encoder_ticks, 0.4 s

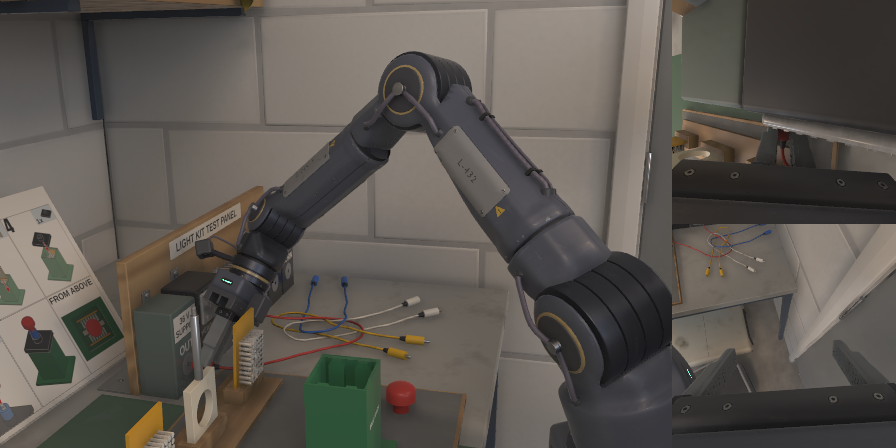R joints 75 -11 87 98 21 60 116, 431 -78 1165, 36 52 -78, 89 -43 13, 110. L joints 25 39 -38 80 -36 55 -138, 274 676 867, -48 41 -78, 78 -20 -59, 12. Torso joints 472. Base. Camera -634 442 1318, 96 5 -27, 5 -100 -2
2901,1927,3033,3161,2286,2729,3370,110,2327,2496,1619,2960,1642,2671,481,12,472,0,0,2048

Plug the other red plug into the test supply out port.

2905,1926,3036,3160,2286,2729,3370,110,2350,2511,1628,2922,1652,2679,460,0,472,0,0,2048
